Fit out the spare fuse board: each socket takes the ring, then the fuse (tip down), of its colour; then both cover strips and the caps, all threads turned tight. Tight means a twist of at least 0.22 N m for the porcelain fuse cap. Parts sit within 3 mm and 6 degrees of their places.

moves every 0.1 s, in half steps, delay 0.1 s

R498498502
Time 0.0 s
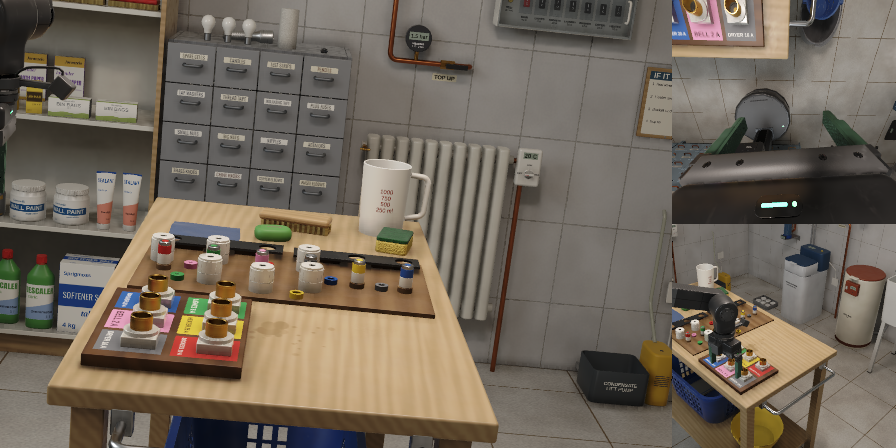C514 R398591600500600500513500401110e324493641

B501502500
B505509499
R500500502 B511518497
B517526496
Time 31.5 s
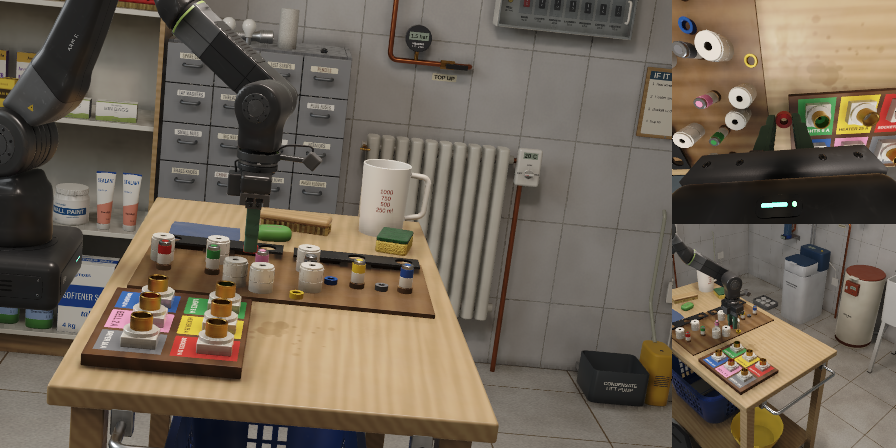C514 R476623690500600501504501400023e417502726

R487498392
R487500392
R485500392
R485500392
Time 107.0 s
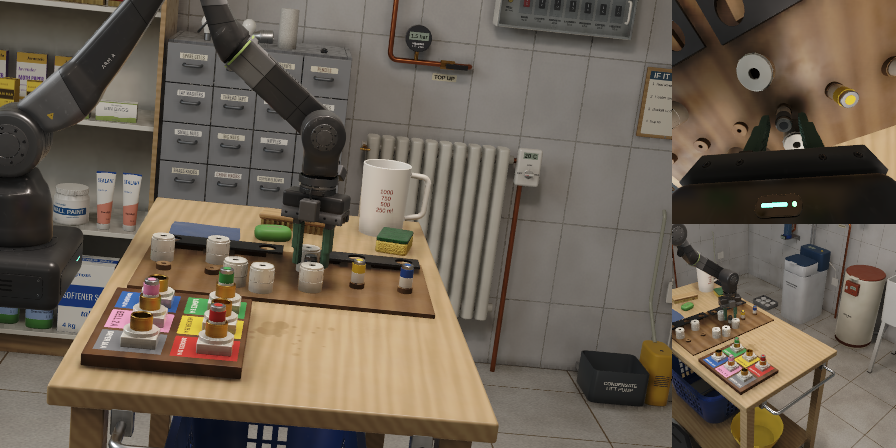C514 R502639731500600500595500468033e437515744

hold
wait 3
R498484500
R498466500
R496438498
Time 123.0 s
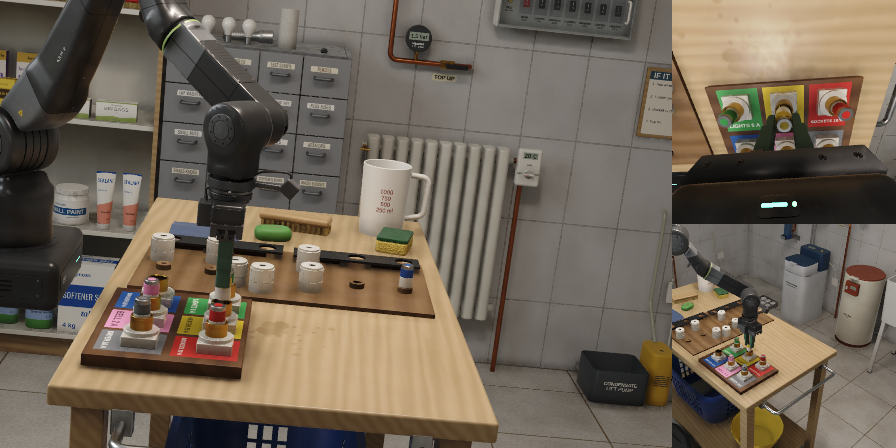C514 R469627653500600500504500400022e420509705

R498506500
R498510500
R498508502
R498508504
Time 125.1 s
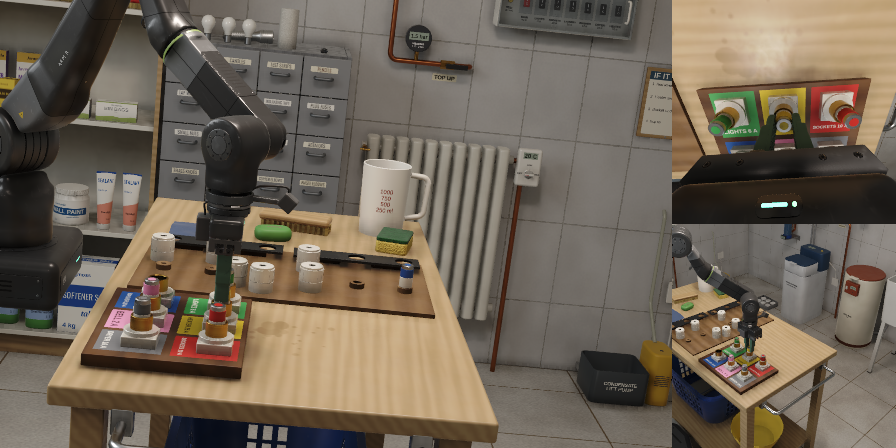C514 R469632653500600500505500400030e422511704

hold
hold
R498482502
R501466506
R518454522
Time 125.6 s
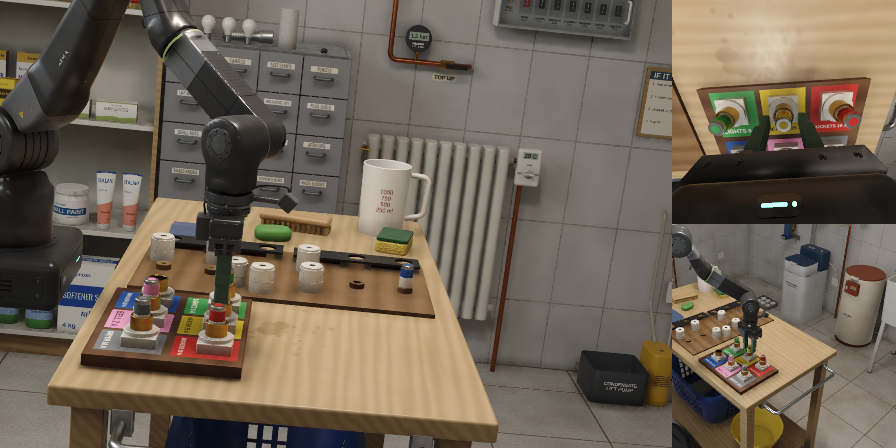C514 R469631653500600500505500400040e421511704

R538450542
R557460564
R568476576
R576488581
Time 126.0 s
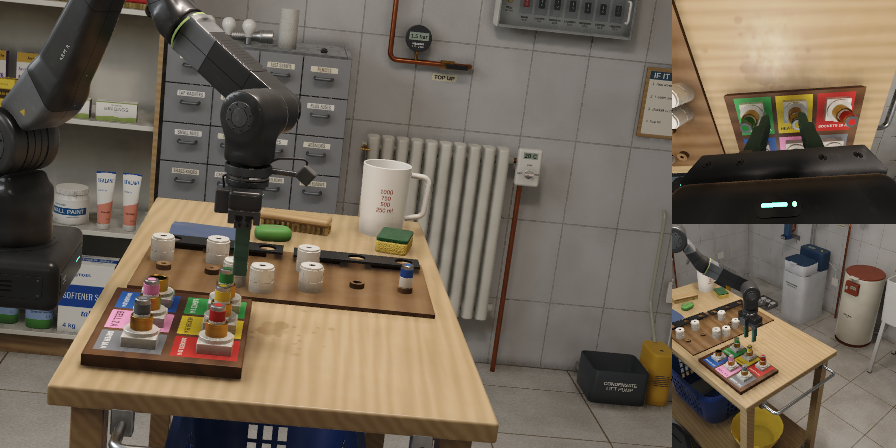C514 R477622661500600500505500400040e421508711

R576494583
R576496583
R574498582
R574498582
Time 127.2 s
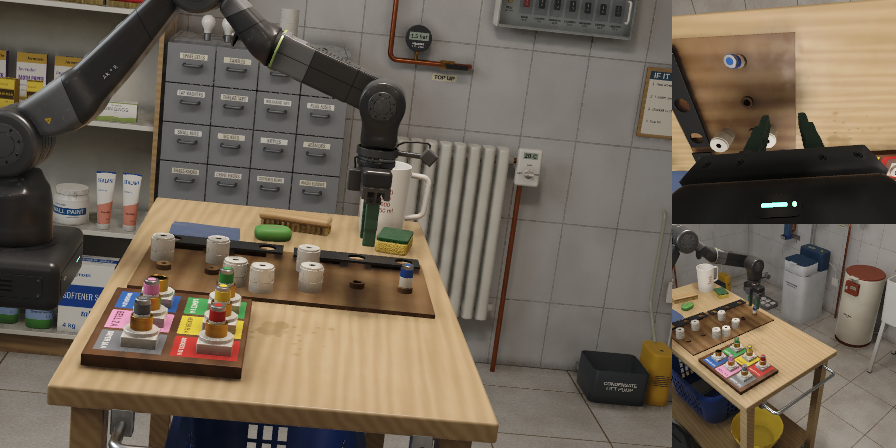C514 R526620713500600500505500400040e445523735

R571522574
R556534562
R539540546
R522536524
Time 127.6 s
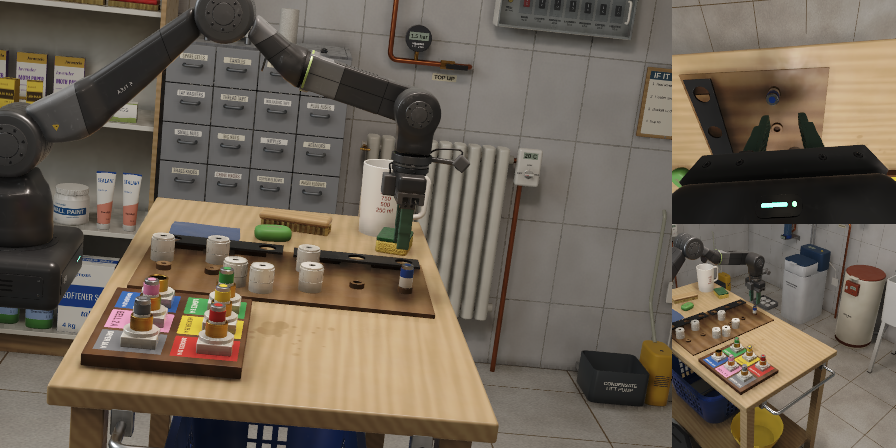C514 R541626728500600499505500400040e455535742

R509526509
R500512500
hold
hold
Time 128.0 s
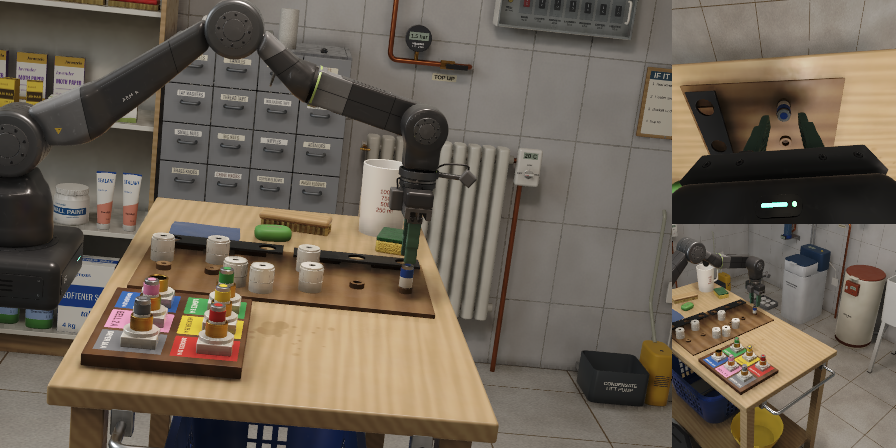C514 R544632732500600500505500400040e458540744

hold
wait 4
R498498498
hold
hold
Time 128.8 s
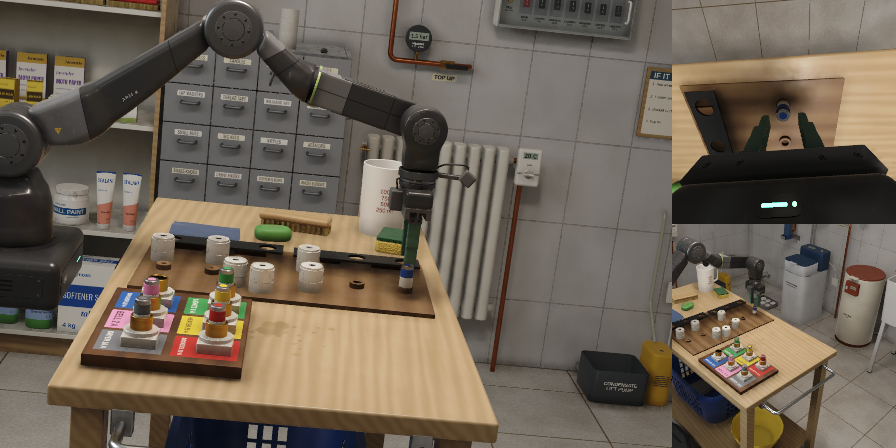C514 R544632731500600500505500400040e458539744

hold
R500508502
R500520502
R500526500
R500522500
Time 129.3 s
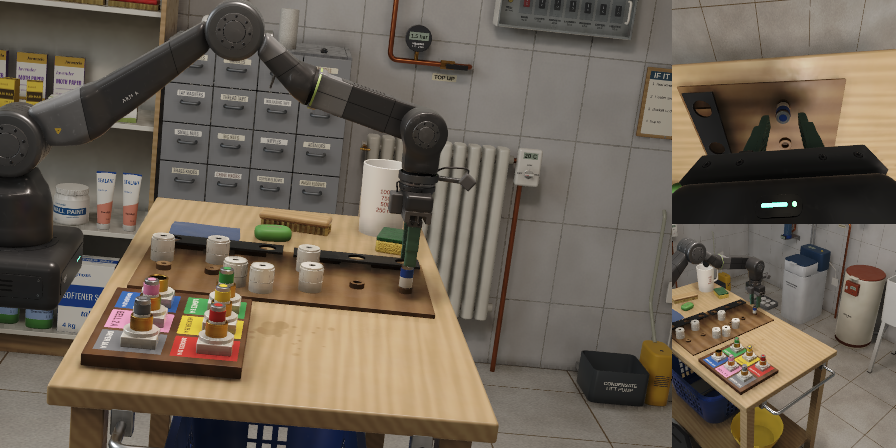C514 R545634731500600500505500400040e459541744

R498518500
R498514500
hold
R498502500
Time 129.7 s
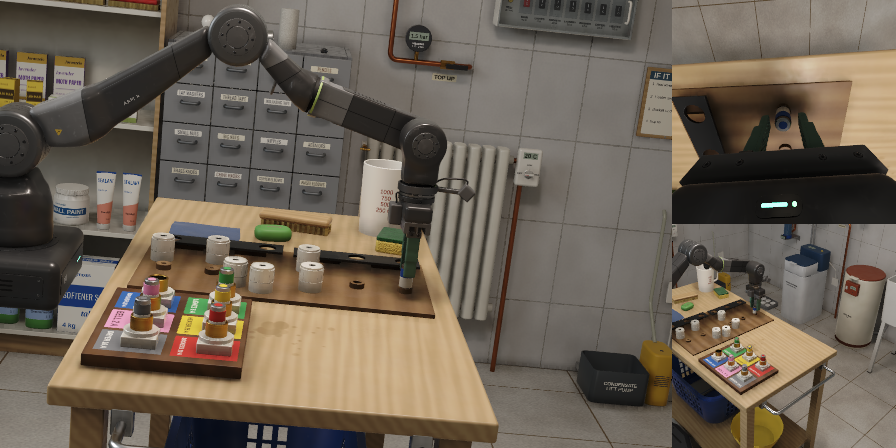C514 R545638731500600500505500400040e460543744

R498498500500500500460
hold
hold
hold
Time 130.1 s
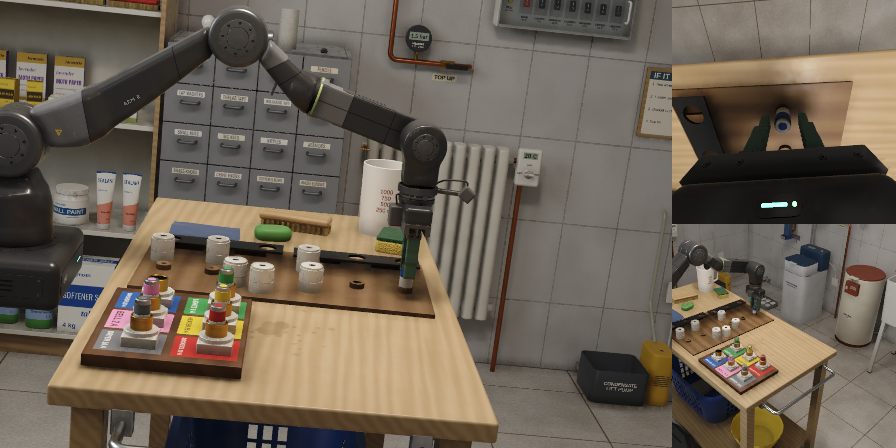C514 R545639731500600500505500400037e460543744

hold
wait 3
R498484500
R494466499
R481440492
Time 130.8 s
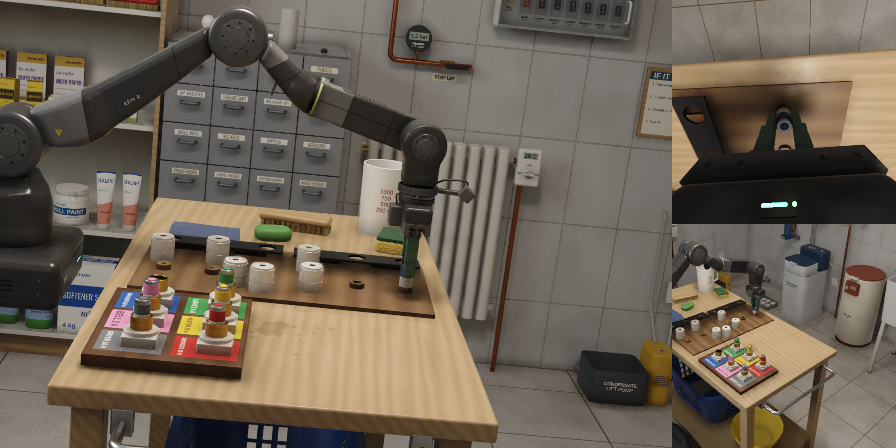C514 R545638731500600500505500400022e460542744

R464426482
R439430467
R418448457
R407466450
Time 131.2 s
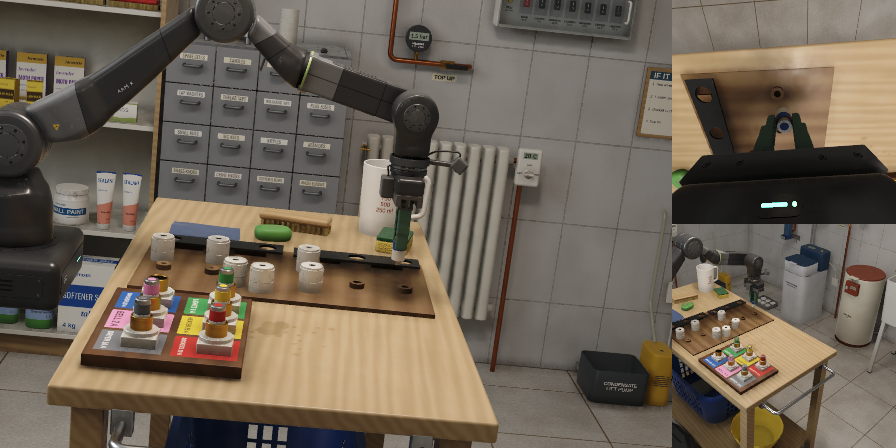C514 R538624728501600500505500400022e452531742

R403478447
R401488447
R401492447
R401496447
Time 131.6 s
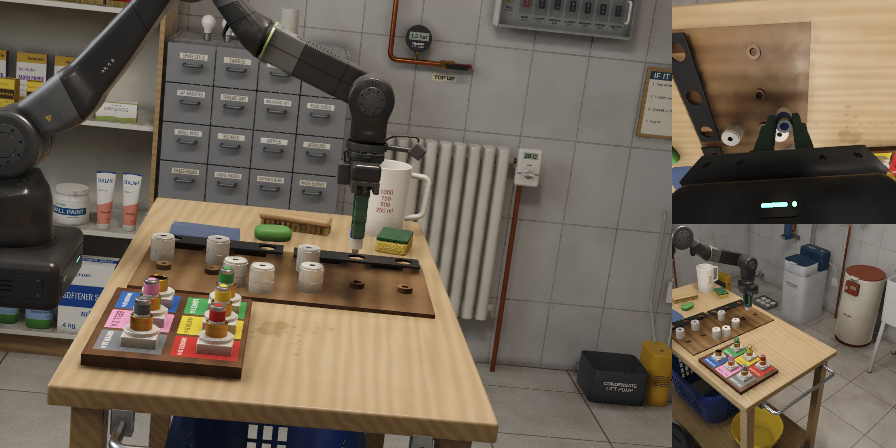C514 R518619716501600500505500400022e438516737

R401498447
R401498447
R403498447
R403498447
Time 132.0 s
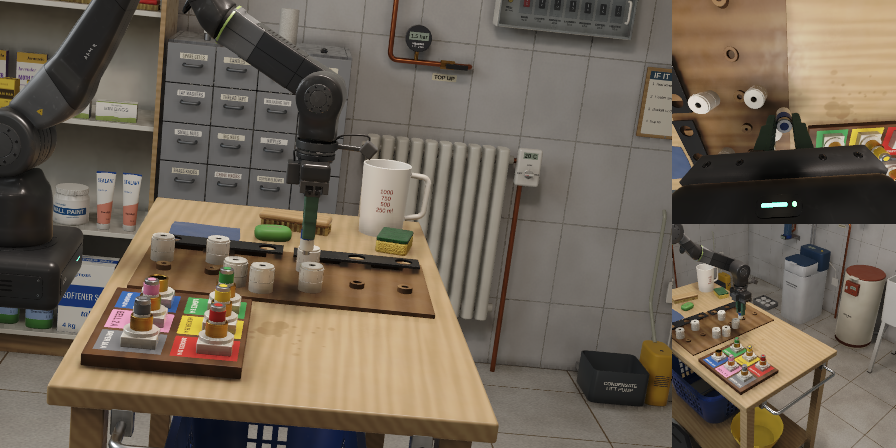C514 R497619705501600500505500400022e425507732

R401500447
R401500449
R401498449
R401498447
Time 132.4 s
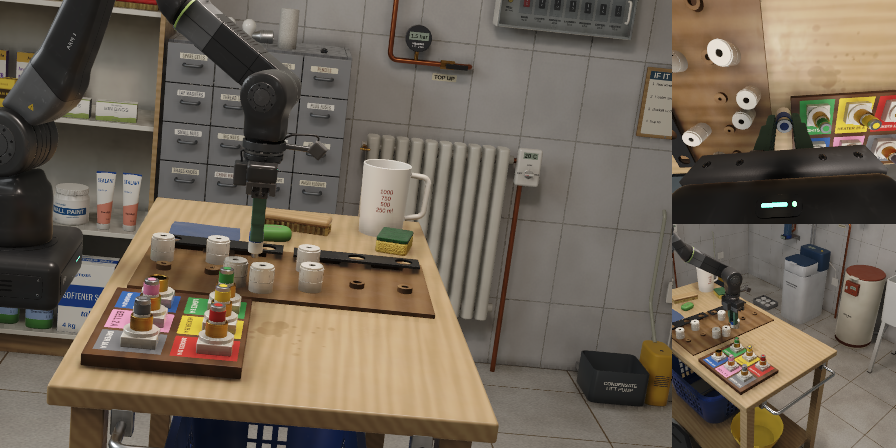C514 R476619694501600500505500400022e414501727

R401502447
R403504447
R407508452
R422516459
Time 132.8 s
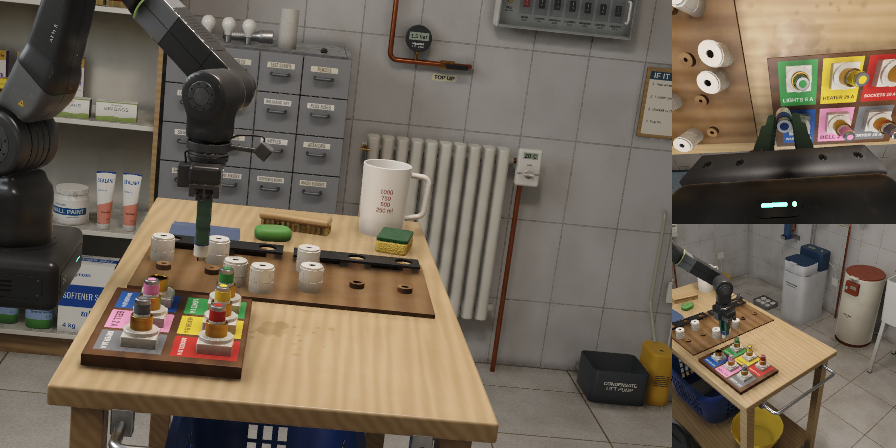C514 R455620682501600500505500400022e403497724

R441524470
R470526483
R488524495
R498514502
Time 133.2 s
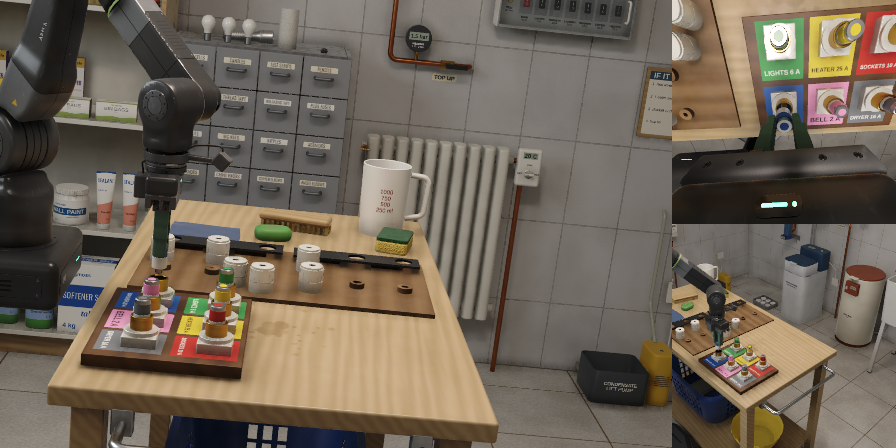C514 R442624675501600500505500400022e400496720

hold
hold
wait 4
R502500502
hold
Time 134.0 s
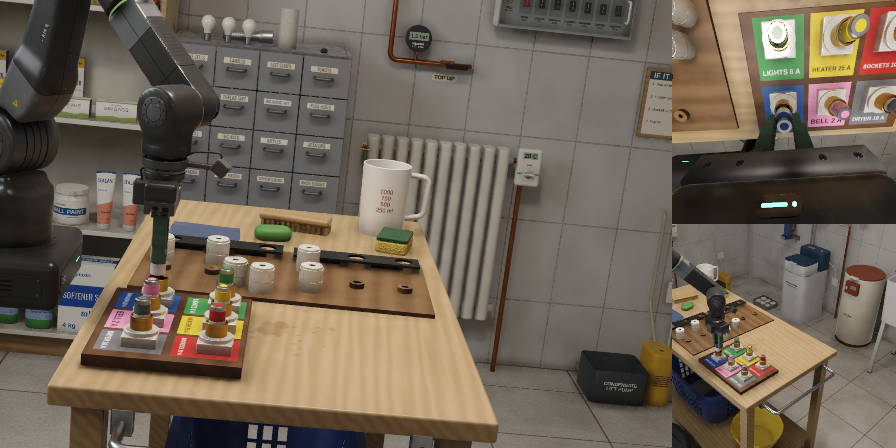C514 R442626675500600500505500400022e401497719

hold
R498498502
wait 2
R500504500
R500508500
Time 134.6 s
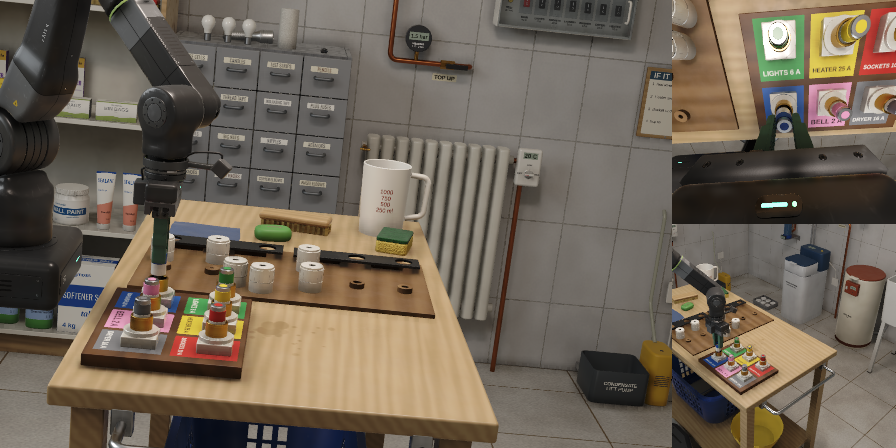C514 R443626675500600500505500400022e402497719

R500510500
R498508502
R498508502
R500510502
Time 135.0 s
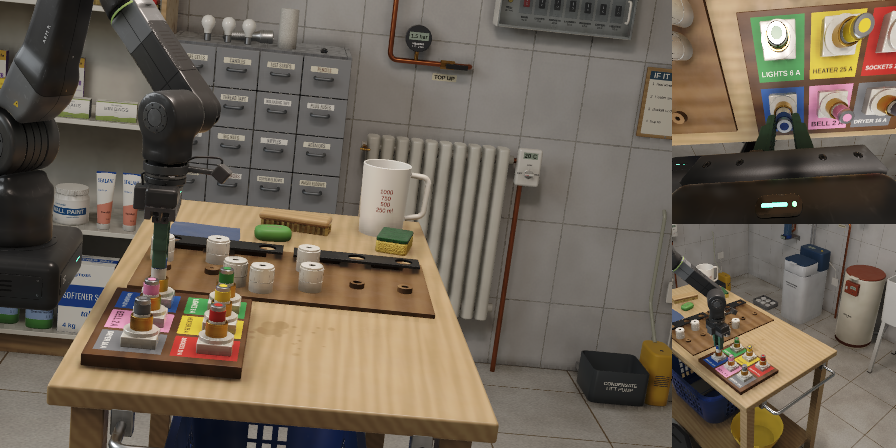C514 R443628675500600500505500400022e403498718

R500510502
R498510502
R498510502
R498512502
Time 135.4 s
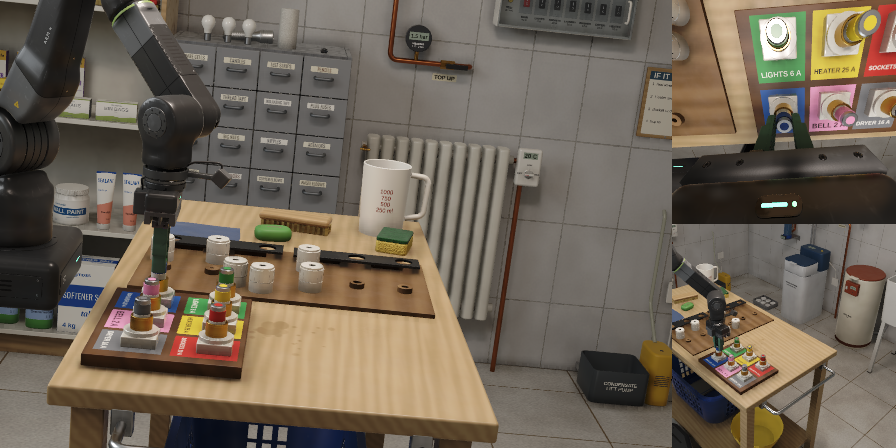C514 R443630675500600500505500400022e404498717

R500514502
R500516502
R498518502
R498518500
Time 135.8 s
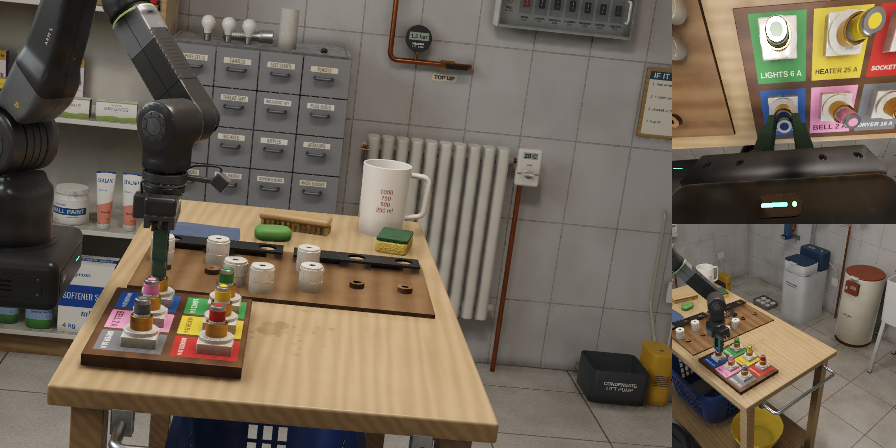C514 R443632675500600500505500400022e406499717

R498518500
hold
hold
R498508500
R498500500500500502518
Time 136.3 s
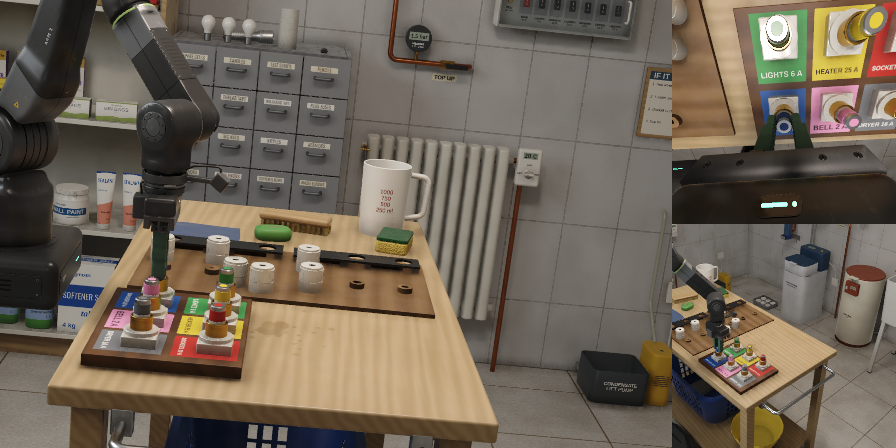C514 R443632675501600500505500400022e406499716

R498498500
hold
hold
hold
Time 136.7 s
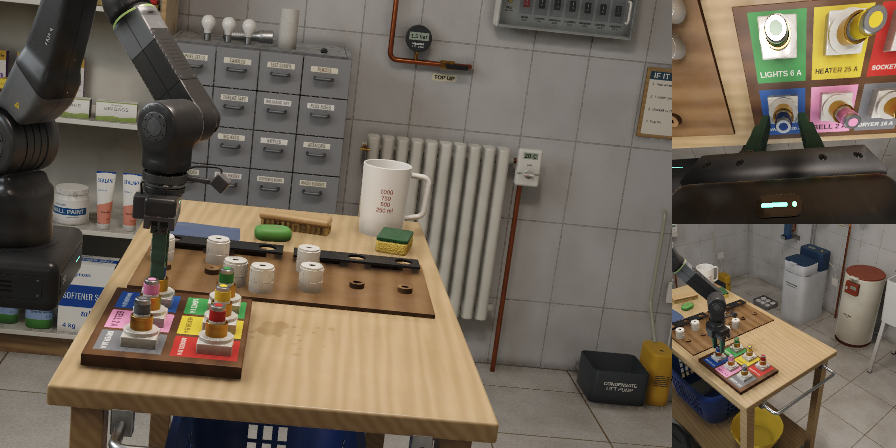C514 R443632675500600500505500400040e405499717

hold
R500484502500500500524
R504468504
R520454524
R537450548
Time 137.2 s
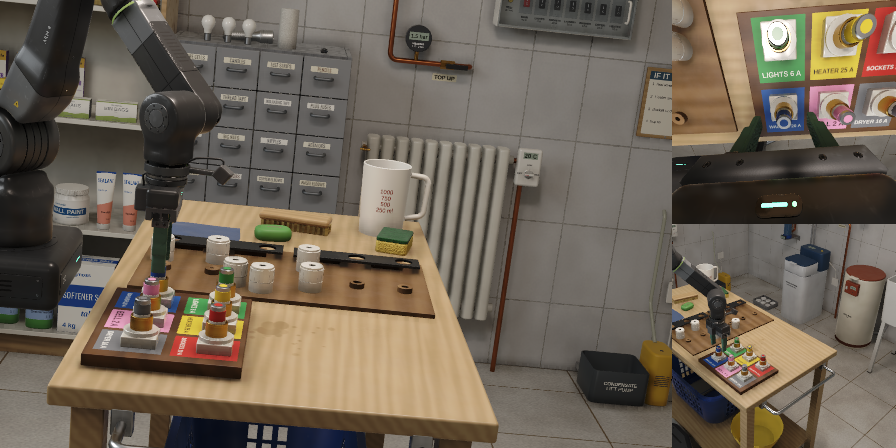C514 R443627676500600500505500400064e403498718

R557462568
R568478580500502500500
R573490586
R575494587
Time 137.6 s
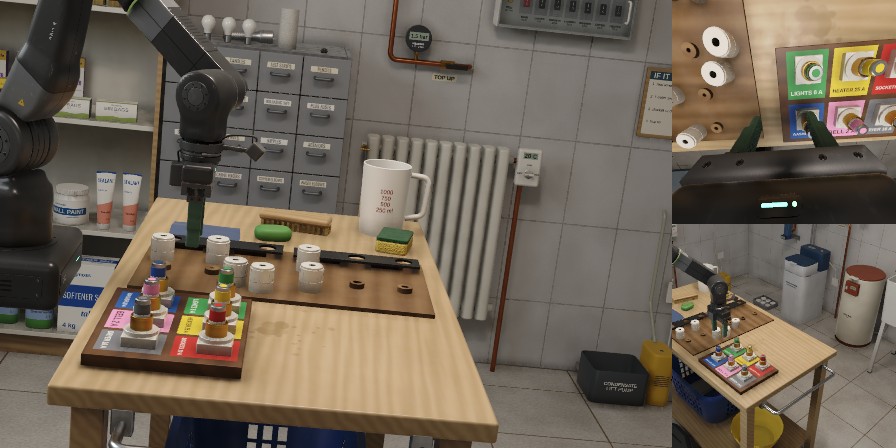C514 R456620690499600499504499400064e402496726

R573498586
R575498587502502498500
R575500587
R573500586
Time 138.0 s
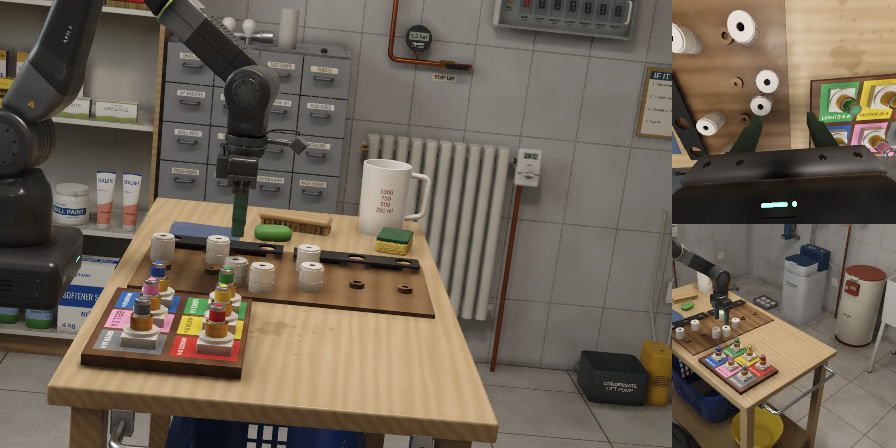C514 R472620709500600500503500400064e408498733

R573500586
R573500586
R573500586
R571500586
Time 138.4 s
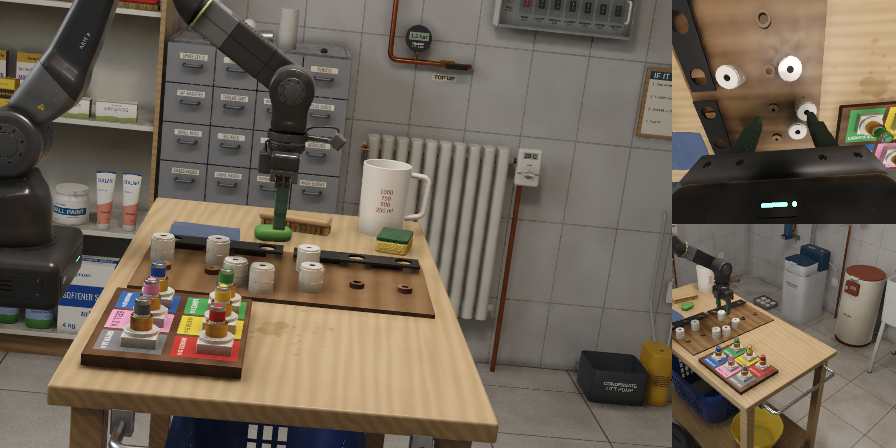C514 R488620727500600500503500400064e417502740

R571500584500502498500
R571500584
R573502584
R573506584
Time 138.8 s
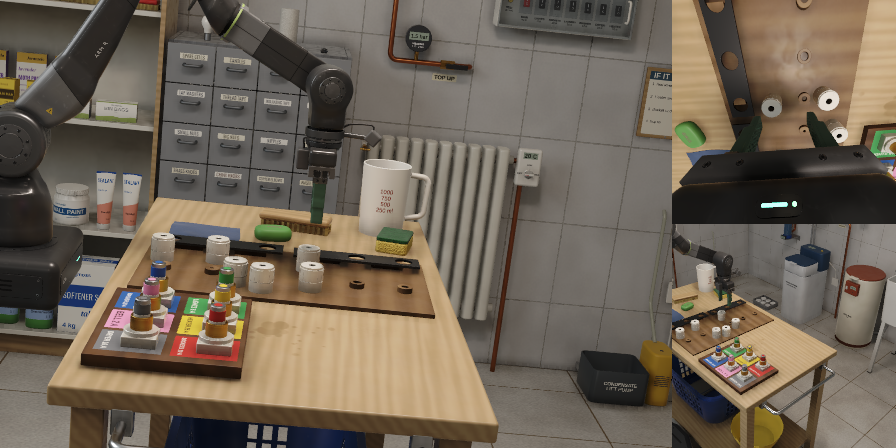C514 R504620745500600500502500400064e427508749

R572516582
R568524580502502500500
R555534566
R539540546
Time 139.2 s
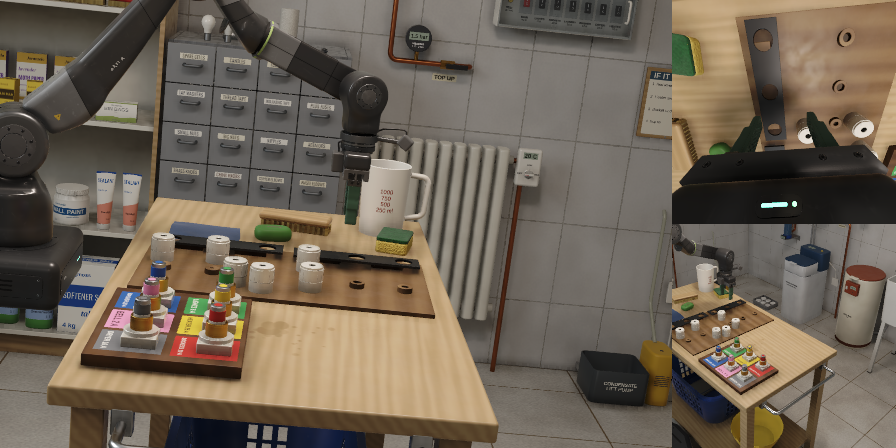C514 R520624763499600500501500400064e438518758

R521536526500500498500
R507526509
R500512500
hold
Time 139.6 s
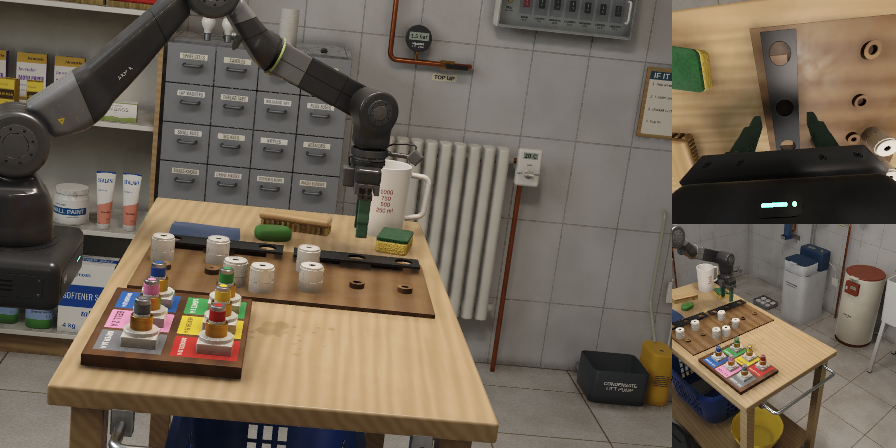C514 R524632768500600500501500400064e444525762

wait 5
R498498498
hold
hold
hold
R496510498
R496522498
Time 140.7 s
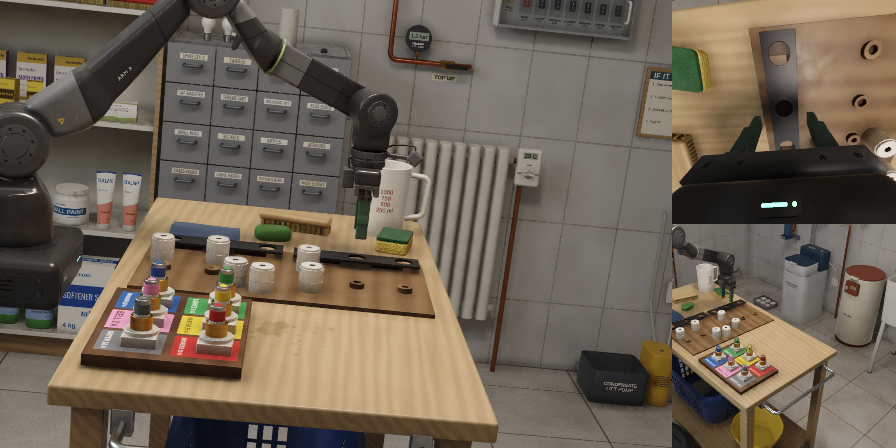C514 R524632768500600500501500400064e444525762

R496538498
R498546498
R498542500
R498530500
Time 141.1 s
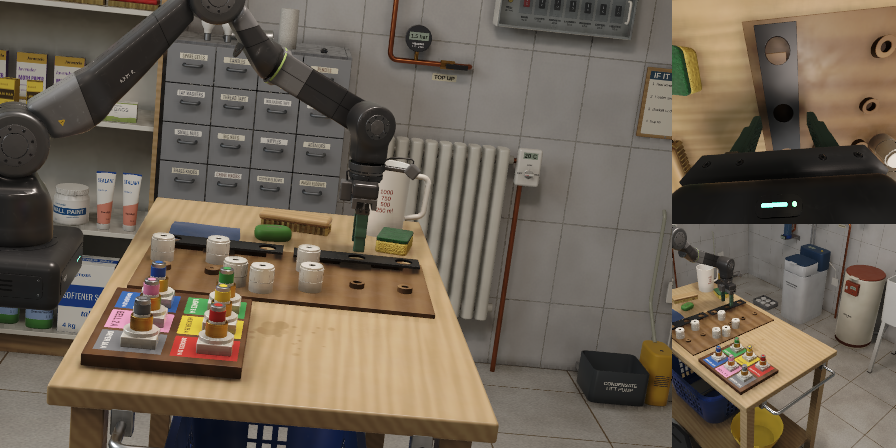C514 R524639767500600500501500400064e447528763

R498518500
R498512498
hold
hold
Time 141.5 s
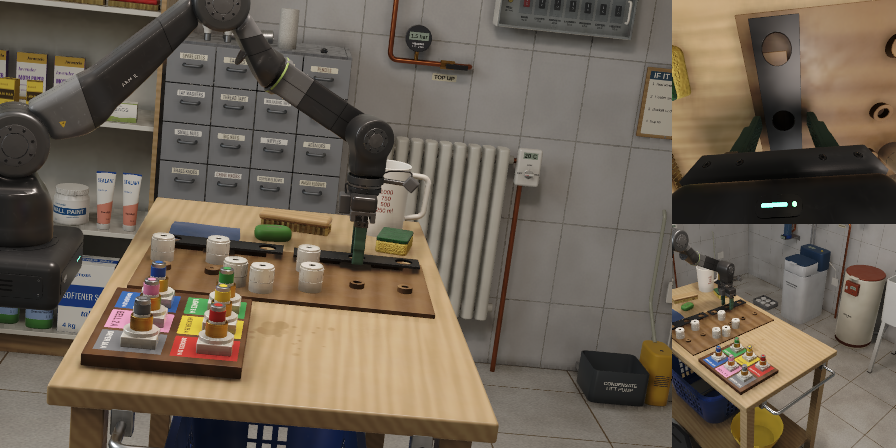C514 R524644767500600500501500400064e449531763

R498498500500500500460
R498498500500500500460
R498498500500500500460
hold
R498498500500500500460
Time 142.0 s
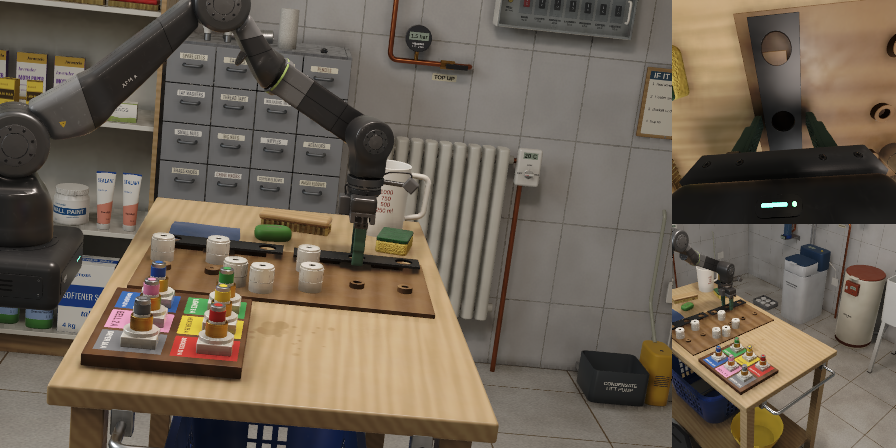C514 R524645767500600500501500400052e449531763

R498498500500500500490
R498498498500500500490
R498498498500500500490
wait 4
R498484500
R496466498
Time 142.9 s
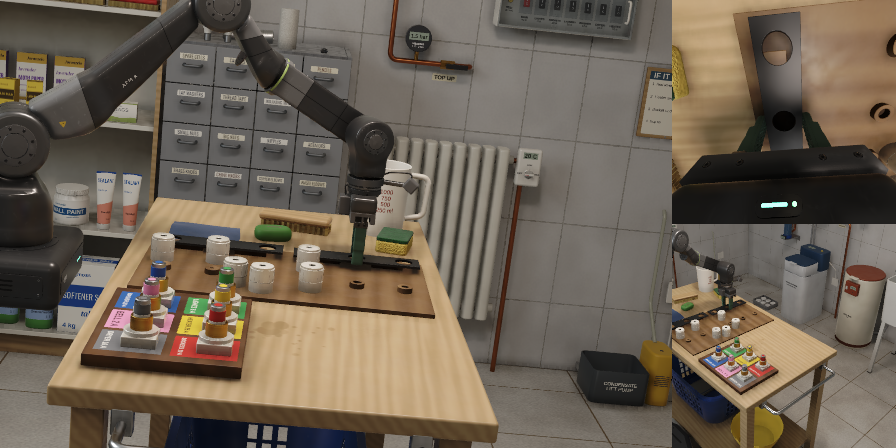C514 R523644767500600500501500400051e449531763

R492440485
R485422470500502500500
R477424451500506500500
R470438440500514500500
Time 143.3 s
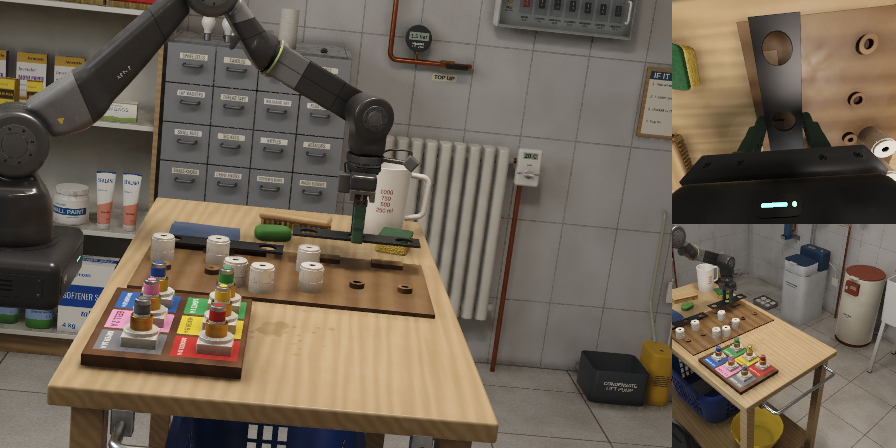C514 R522631763500600500500500400051e444524760

R469458436500524500500
R468472438500532500500
R467480434500536500500
R465482428500536500500
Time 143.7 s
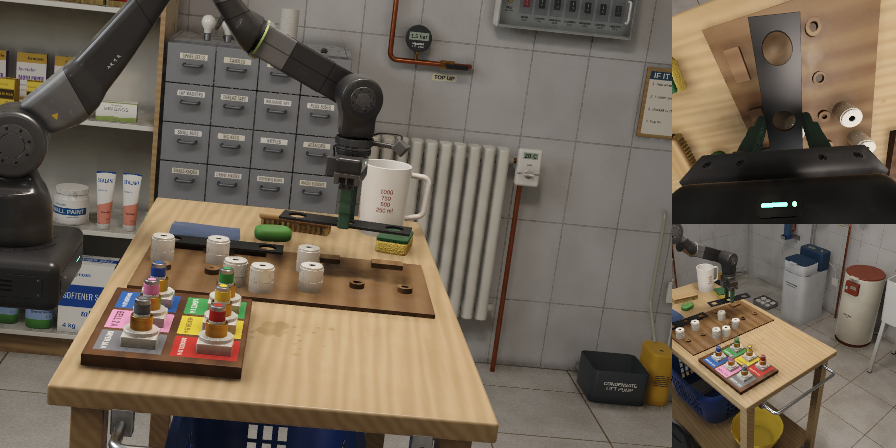C514 R515623750500600500481500402051e437516753

R460488419500536500500
R457494415500538500500
R455496411500538500500
R456498407500536502500
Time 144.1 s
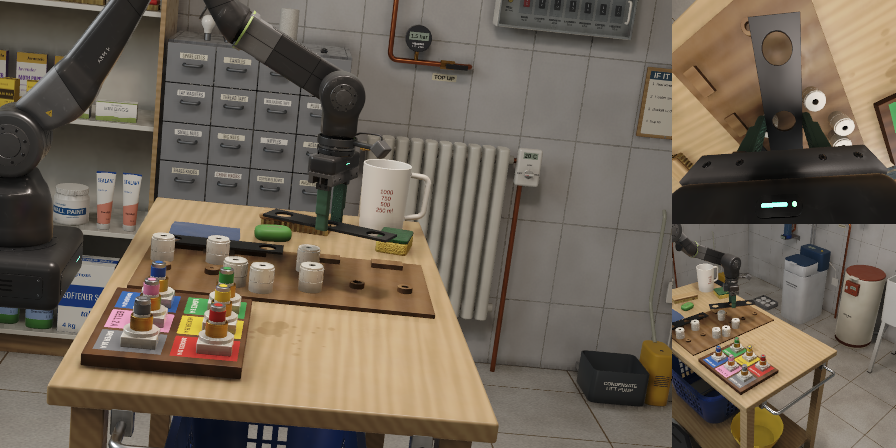C514 R507621733500600500455501411051e432511745

R456498407498536502500
R454498407498536500500
R454498407500536500500
R454498407500536500500
